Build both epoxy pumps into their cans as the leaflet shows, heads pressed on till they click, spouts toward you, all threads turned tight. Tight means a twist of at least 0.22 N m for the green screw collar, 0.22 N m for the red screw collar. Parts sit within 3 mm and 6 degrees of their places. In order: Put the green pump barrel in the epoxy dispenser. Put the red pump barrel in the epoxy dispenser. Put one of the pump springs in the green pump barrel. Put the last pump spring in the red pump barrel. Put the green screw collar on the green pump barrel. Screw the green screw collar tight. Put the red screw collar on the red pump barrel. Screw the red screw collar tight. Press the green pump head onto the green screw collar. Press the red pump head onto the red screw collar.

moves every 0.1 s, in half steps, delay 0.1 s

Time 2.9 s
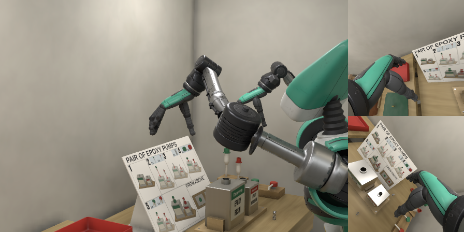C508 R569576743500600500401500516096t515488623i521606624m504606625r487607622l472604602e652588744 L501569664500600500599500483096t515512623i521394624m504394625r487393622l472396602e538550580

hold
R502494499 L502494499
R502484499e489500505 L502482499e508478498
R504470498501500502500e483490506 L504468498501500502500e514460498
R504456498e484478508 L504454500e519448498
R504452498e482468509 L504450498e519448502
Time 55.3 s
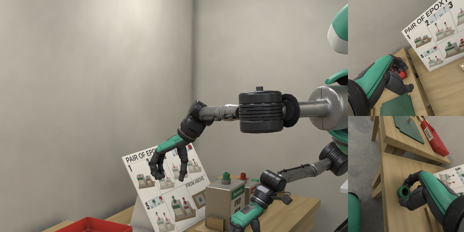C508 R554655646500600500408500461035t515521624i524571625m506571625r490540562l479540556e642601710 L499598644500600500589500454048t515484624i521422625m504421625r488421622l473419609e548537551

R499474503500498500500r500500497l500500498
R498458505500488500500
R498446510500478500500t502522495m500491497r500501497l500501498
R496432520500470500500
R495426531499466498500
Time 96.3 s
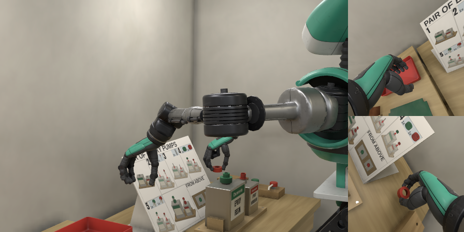C508 R546625779500600501400500495031t515523624i524568625m506569625r490542556l478541551e641562740 L478598632500600500589500454048t515484624i521422625m504421625r488421622l473419609e527537540

R546460429497462499500
R537462425497462499500
R531464421497464499500t503521494i498490497r500501499e540472501
R526468416497464499500e531474500
R521468414497464499500
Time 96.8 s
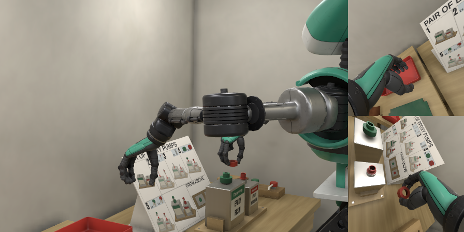C508 R558615761500600501407500462031t515523624i524568625m506569625r490542556l478541551e657555742 L478598632500600500589500454048t515484624i521422625m504421625r488421622l473419609e527536540

R517470414497464499500
R511472417498464501500
R508478429498470501500
R506482444499476498500
R504488462499484498500
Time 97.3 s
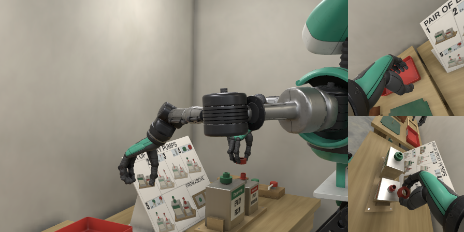C508 R563608739499600501424500436031t516523624i524568625m506569625r490543556l478541551e661551741 L478598632500600500589500454048t515484624i521422625m504421625r488421622l473419609e527536540

R501492475497490499500
R500496487498494501500
R500498491500496500500
R502498495t501521494
R500498496
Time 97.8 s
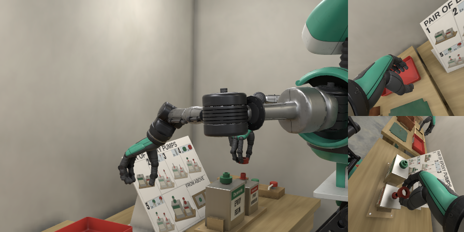C508 R564606733500600500430500429031t516523624i524568625m506569625r490543556l478541551e661551742 L478598632500600500589500454048t515484624i521422625m504421625r488421622l473419609e527536540

hold
hold
hold
R501510502
R501524502
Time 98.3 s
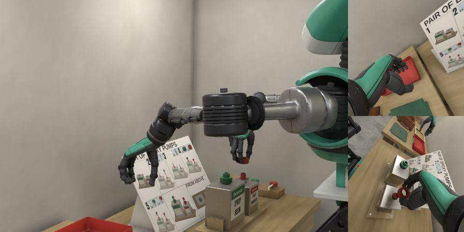C508 R564606732500600500430500428031t515523624i524568625m506569625r490543556l478541551e661551742 L478598632500600500589500454048t515484624i521422625m504421625r488421622l473419609e527536540

R501544502
R500556500
R500552500
R500540500
R502528499500498500500
